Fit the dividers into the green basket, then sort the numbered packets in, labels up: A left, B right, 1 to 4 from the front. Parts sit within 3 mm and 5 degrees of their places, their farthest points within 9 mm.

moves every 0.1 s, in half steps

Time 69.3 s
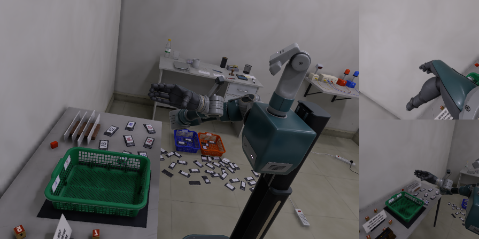C529 R507581428453483413414488549096t515488623i521606624m504606625r487607622l472604602e532649513

R503500497
R503494497
R504482499e501482504
R504464499e502464506
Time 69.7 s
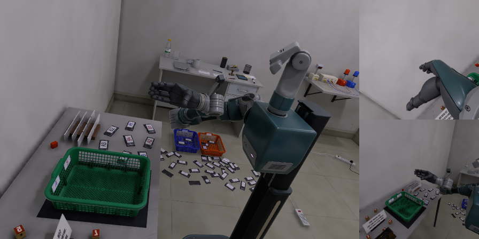C529 R507579428453483413414488549096t515488623i521606624m504606625r487607622l472604602e532648513

R504450499e501452504
R503442497e497448497
R501446497e497450499
R501454497e501456502
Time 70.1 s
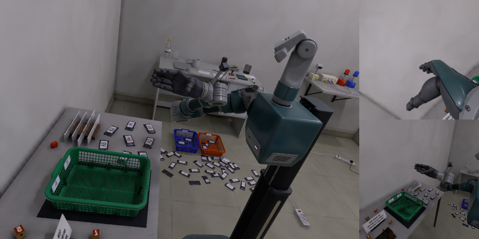C529 R507568428453483413414488549096t515488623i521606624m504606625r487607622l472604602e531637512

R504456499e501458504
R504456499e501458504
R503466497e507464508
R503484497e508480510
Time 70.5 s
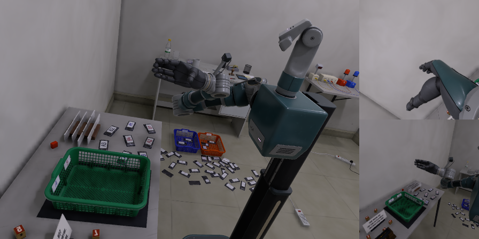C529 R507560428453483413414488549096t515488623i521606624m504606625r487607622l472604602e531629513

hold
hold
hold
hold
hold
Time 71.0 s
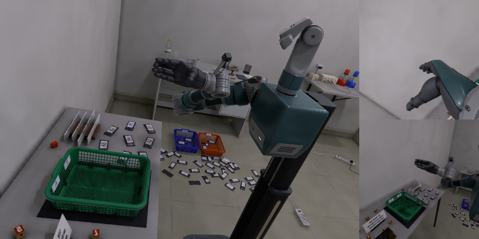C529 R507560428453483413414488549096t515488623i521606624m504606625r487607622l472604602e532628513

R500504496504500500500
R490518491516500502500
R473540485533502502500
R457566482550502502500
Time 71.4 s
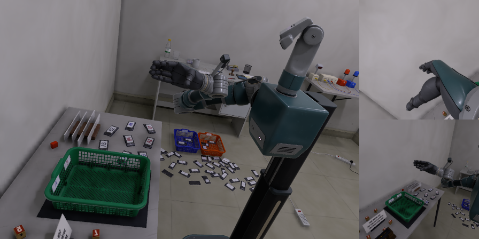C529 R504564427453492412414482548096t515488623i521606624m504606625r487607622l472604602e532627516

R439594487567502502500
R425620501579502500500
R414642526587500497500
R407658559591498493500
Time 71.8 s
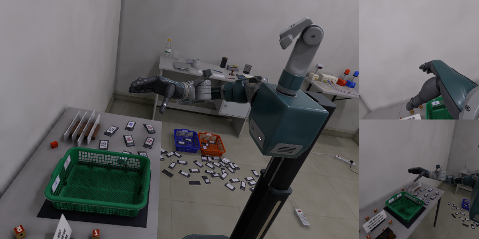C529 R489589428452537420414460533096t515488623i521606624m504606625r487607622l472604602e535621531

R404666596591496491500
R411662632587496486500e551440600
R421652663579496483500e558436596
R437634682570498482500e562440585
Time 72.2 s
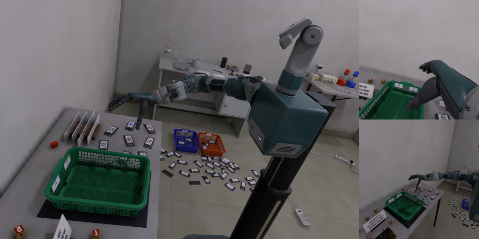C529 R471624455460580455410457504096t515488623i521606624m504606625r487607622l472604602e545610551

R454614693559498482500e567448575
R470590691547500484500e567454564
R484568677537500486500e562460551
R494550652530500489500e554468540
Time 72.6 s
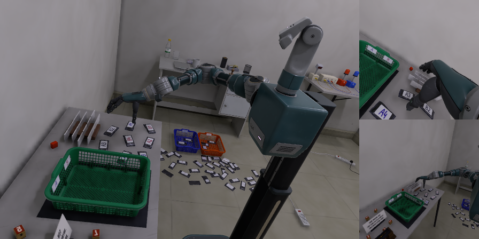C529 R464644495471594486405469490096t515488623i521606624m504606625r487607622l472604602e559600564

R501534620522502491500e543476529
R503522582515502494500e528484517
R504510544
hold
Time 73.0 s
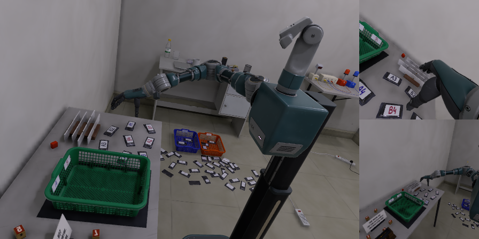C529 R464650514475597496404474488096t515488623i521606624m504606625r487607622l472604602e566597568

hold
R503498497
hold
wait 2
R505498496
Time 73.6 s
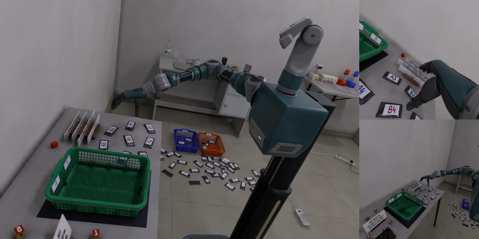C529 R464650515475597496404474488096t515488623i521606624m504606625r487607622l472604602e566597568

R505496496
hold
hold
hold
B502499499
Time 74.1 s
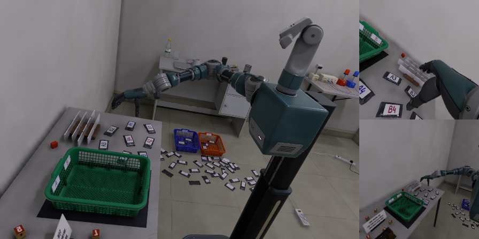C529 R464650514475597496404474488096t515488623i521606624m504606625r487607622l472604602e566596569

B509498497
B520494493
B533491489
B542488486
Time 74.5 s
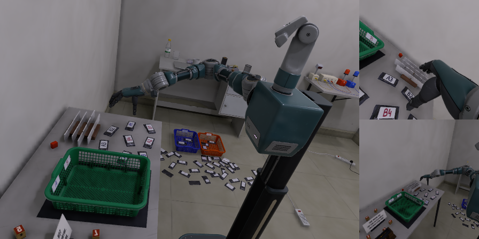C529 R459649518474597497404474490096t515488623i521606624m504606625r487607622l472604602e561597571

B548486484
B550485484
B548486484
B542488486
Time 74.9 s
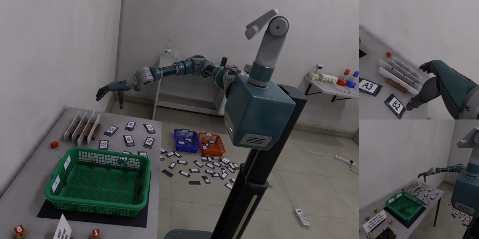C529 R440650529475597498403475494096t515488623i521606624m504606625r487607622l472604602e545597577

B533490488
R507496497501500502500 B522494492
hold
hold
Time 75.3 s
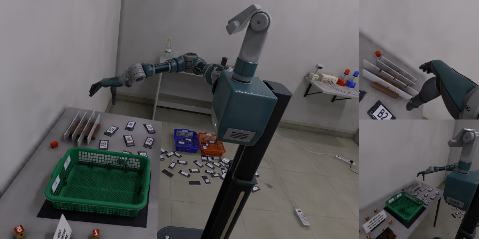C529 R432650536474597499403474496096t515488623i521606624m504606625r487607622l472604602e539596581

hold
hold
hold
hold
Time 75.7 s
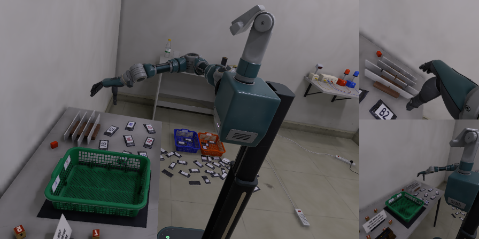C529 R433650535474597499404474496096t515488623i521606624m504606625r487607622l472604602e539597580

hold
hold
hold
hold
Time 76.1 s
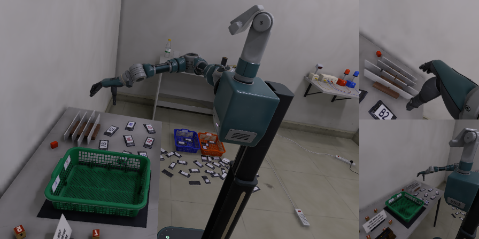C529 R433650535474597499403474496096t515488623i521606624m504606625r487607622l472604602e539597580

hold
E506504
E526514
E551528
E565535
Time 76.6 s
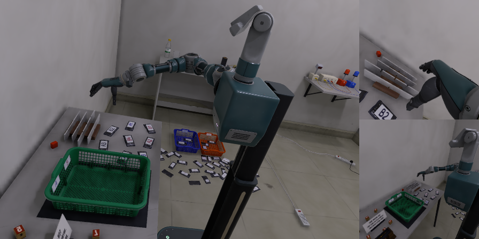C529 R433650535474597499403474496096t515488623i521606624m504606625r487607622l472604602e539597580

E558531
hold
hold
hold
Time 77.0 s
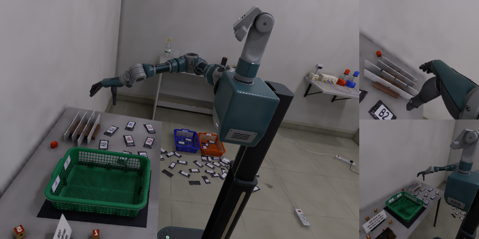C529 R433650535474597499403474496096t515488623i521606624m504606625r487607622l472604602e539597580

hold
hold
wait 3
Ri501500500r500492501l500499501
Ri502500500m501500500r500462496l502480507
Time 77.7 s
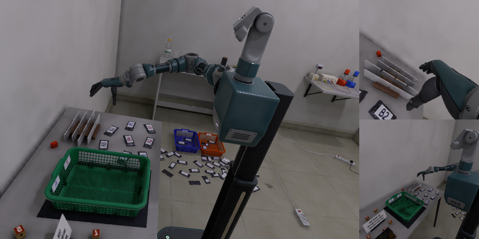C529 R433650535474597499403474496096t515488623i522605624m504606625r487601622l472603603e539597580

Ri502500500m502500500r502437471l505448498
Rm502500500r502447450l507438471
Rr502475452l505460452
Rr501496474l502487464
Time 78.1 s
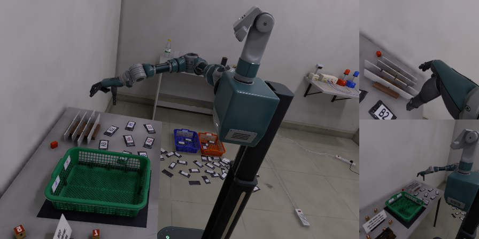C529 R433650535474597499403474496096t515488623i523606624m506606625r490540571l479538569e539597580

Rl500500483
Rr500500498
R495506495t500505501i500491501m500494500r500500498l500501497
R484518489502500498500t500511501i500486501m500489500
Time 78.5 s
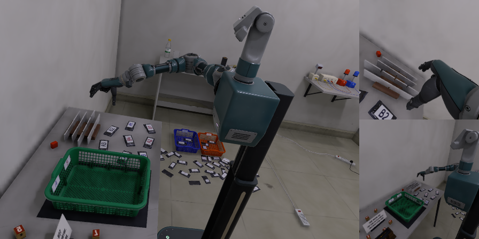C529 R432651535474597499403474496095t515491624i523599625m506603625r490540566l478539560e538597580

R473530482501500496500t500511501i501486500m500488500
R466536479501500494500t500513500i501489500m500488500
R466538481501500494500t500512500i500488500m500488500
R466536481501500494500t500512500i500487500m500488500
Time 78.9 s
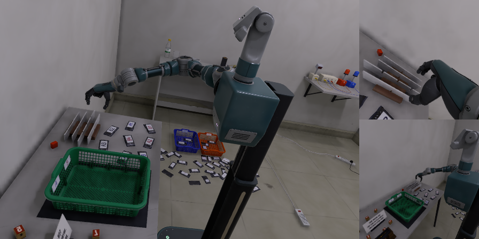C529 R425658531479598499402479496063t515507624i524583625m506587625r490540566l478539560e530601576

R468536481t500513500i500488500m500488500
R470536481501500496500t500511500i500488500m500488500
R475538484t500510500i500488500m500488500
R480536487500502498500t500509500i500488500m500488500
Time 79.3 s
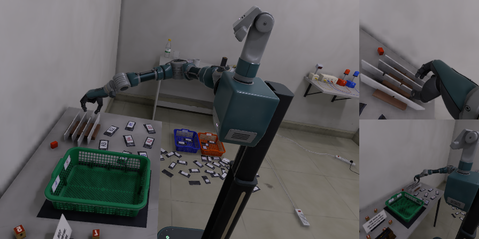C529 R419666528482598500402482496034t515520624i524567625m506571625r490540566l478539560e523605570

R488538492500502498500t500510500i500495500m500488500
R493538495t500510500i500494500m500493500
R497536496t500510500m500494500
R499534496t500503499i499496499m500497499
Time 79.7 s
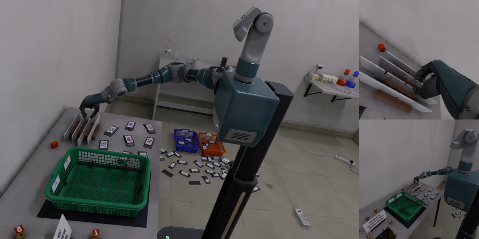C529 R417674527483599499402483497013t515532625i524560626m506561626r490540566l478539560e520609567

R504524497t501513495i498491497m500491496r500501498l501500498
R504510497t500501500i500499500m500499500r500501500l501500500
R502500500t501509498i500497499m500497499r500500499l501500499
Rt501514496i499495498m500495498r500500497l500500497
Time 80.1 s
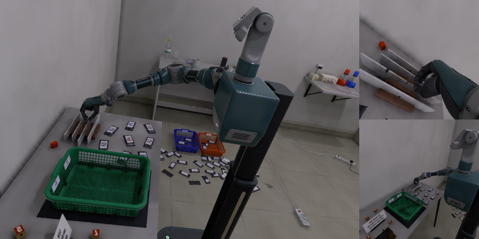C529 R417677527483598499402483497001t516540622i523555624m506557624r490540565l479539559e520611566

Rt499497501i501503501m500502501r500500501l500500501
R504502497i501505502
R504510499t499491503r500500502l500500502e493496497
R504518499r500500501e495500497
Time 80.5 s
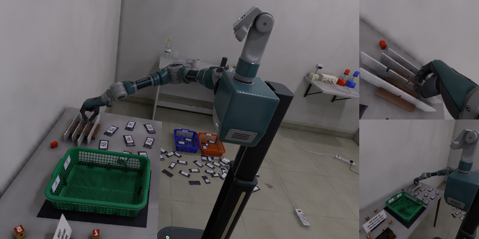C529 R417678527483599500402483497009t515535624i524559625m506559625r490540566l479539560e520611566

R502520500502498500500e495504495
R504522497e499512494
R504520497500500500500
R504522497
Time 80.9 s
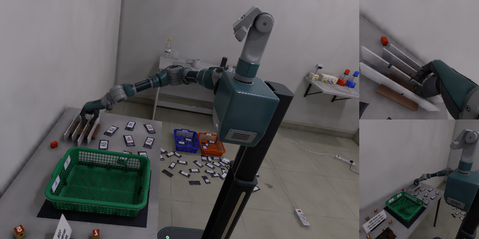C529 R417683528483599500402483497010t515534624i524559625m506559625r490540566l478539560e520612565

R502520498
R502516498
hold
hold
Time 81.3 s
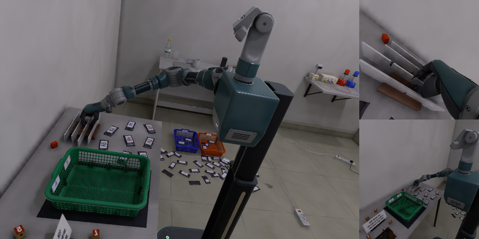C529 R417686528483599500402483497010t515534624i524559625m506559625r490540566l478539560e519614564

hold
hold
Rt500505500i500495500m500495500
hold
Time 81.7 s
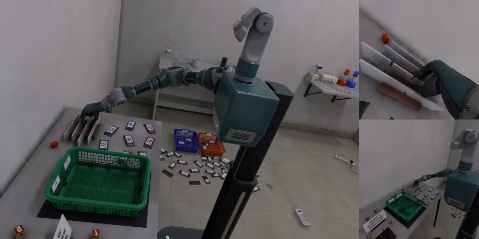C529 R417686528483599500402483497005t515537624i524557626m506557625r490540566l478539560e519614564

Rt500505500i500494500m500495500
Rt500501500i500495500m500495500
Rt501503499i499498499m500499499
Rt501508497i499497498m500498498r500500498l500500498
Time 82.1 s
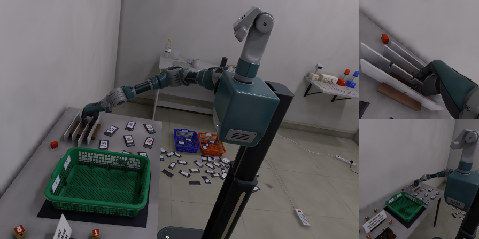C529 R417686528483599500402483497001t515537625i524553626m506553626r490540566l478539560e519614564

Rt502514495i499496497m500497497r500500497l501500497
Ri499495498r500500497
Rt501511496m500495498r500500497l501501497
Ri498494498r500500497
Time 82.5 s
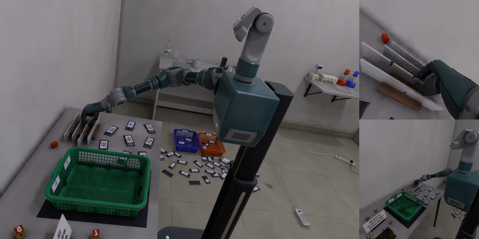C529 R417686528483599500402483497000t515540624i524554625m507554625r490540563l479539556e519614564

R502490498m499495498r500500497l500500498
R502476498r500500497l500500498
R502460500
R502452500r500501497l500501498
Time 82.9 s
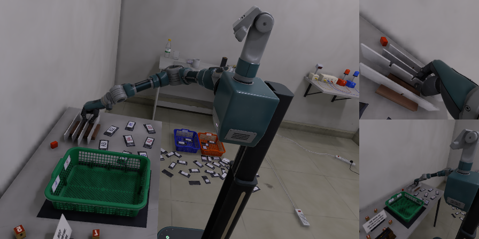C529 R417681528483599500402483497000t515539624i523554625m506554625r490540559l479540553e520612565

R501436496
R503416495
R507400485500494500500r500501499l500501499e503454518
R514400465500484498500
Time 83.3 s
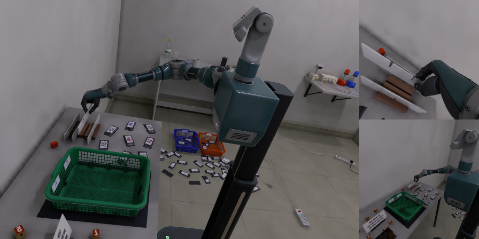C529 R418664526483598499402483494000t515539624i523554625m506554625r490541557l478541552e521606569

R523418443500474498500
R530444428500468498500r499501499
R535472419499464496500
R534488415499460496500
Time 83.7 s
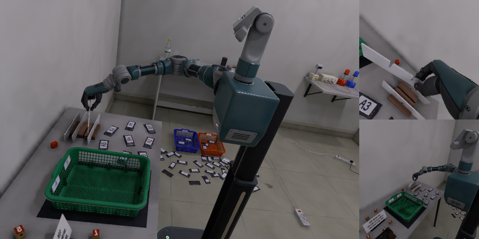C529 R424654511485599495405485471000t515539624i523554625m506554625r490542556l478542551e520601570

R536498413500460498500
R536498415500462498500
R536498415498462498500e479494485
R534498415497462496500e477496482
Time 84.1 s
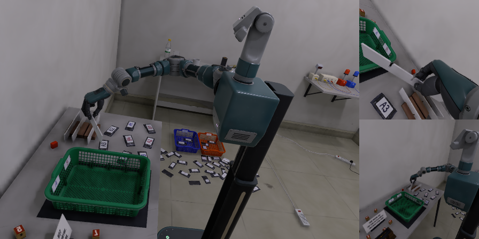C529 R430654494488599491417485447000t515539624i523554625m506554625r490542556l478542551e517600567

R534498417500462498500
R536500415500460498500
R536500415500460498500
R534498417499462496500
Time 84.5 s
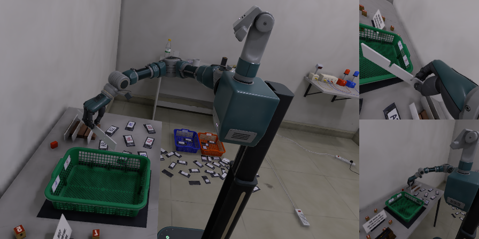C529 R437654476493599488435486426000t515539624i523554625m506554625r490542556l478542551e511601562

R534498417499462496500
R534498415498462498500
R534500415498462498500
R534500415500462498500e463508452
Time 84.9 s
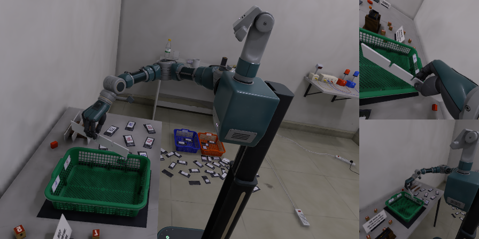C529 R443654461497599486454486412000t515539624i523554625m506554625r490542556l478542551e504604554

R534500415500462498500
R534498415500462498500
R534498415499462496500
R534498415499462496500
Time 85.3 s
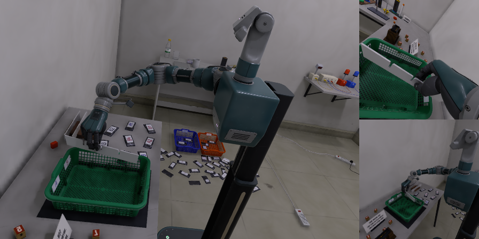C529 R450654442503599486482487402000t515539624i523554625m506554625r490542556l478542551e497606542

R533510419500464498500
R530530428500468498500
R523552447500476498500e489528447
R513564471500486500500
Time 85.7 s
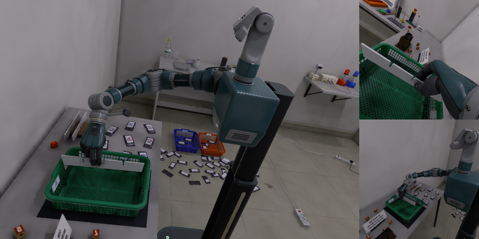C529 R455661429507599487502487401000t515539624i523554625m506554625r490542556l478542551e492611528

R507566491
R506556499
R504538499t500510497r500501499l500500499
hold
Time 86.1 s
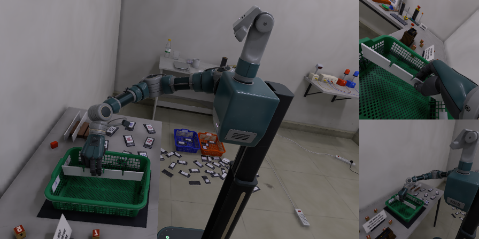C529 R456671429507599487503487401000t514539624i523554625m506554625r490543556l478542551e494617526

R502504498
hold
hold
R502506500500502500500
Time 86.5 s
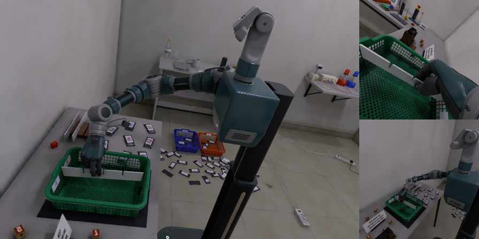C529 R456672429507599487503487401000t514539624i523554625m506554625r490543555l478542551e494617526

R504514501500506502500
R504520501
R504520499
R504520497
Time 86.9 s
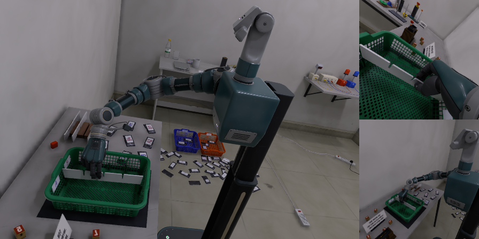C529 R456676429506599487500487401000t514539624i523554625m506554625r490543555l478542551e495619526

R506516497
R506514499
R506512499500500502500
R504514499499500506500
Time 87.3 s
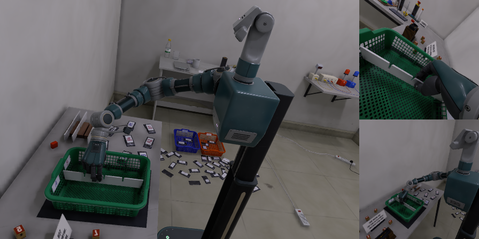C529 R457679429506599487500487401000t514539624i523554625m506554625r490543555l478542551e495621526

R504512497499500508500
hold
hold
hold
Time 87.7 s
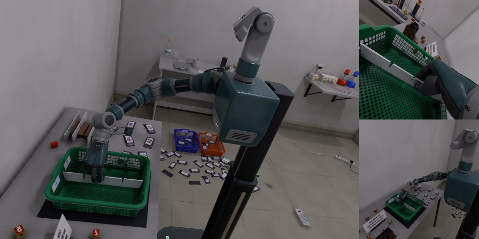C529 R457680429502599486501486401000t514539624i523554625m506554625r490543555l478542551e496621527

R504510499498500502500t502516494i499492497m500493497r500500501l501500501
R504516501494500503500t502518493i498491497m500492496
R504520501494500503500t503519492i498491496m499491496e507512505
R504522499497500505500r500500499
